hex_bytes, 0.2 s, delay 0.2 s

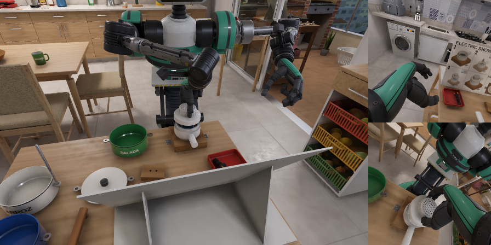R 17 369 589, -1 100 2, -19 -2 98, 50, tips 14 14 124, 24 79 125, 6 80 125, -10 43 56, -22 42 51. L 292 307 567, -58 67 -47, -64 -1 77, 57, tips 15 -11 124, 24 -83 125, 6 -83 125, -10 -41 65, -21 -39 59. Base. Camera 508, 1 59 81, 100 -2 0

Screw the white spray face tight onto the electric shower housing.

7F57F582E800800800A0B800800800800800800800800800800800800800800800800800800800800800684800800800800800800800800800800800800800800800800800800
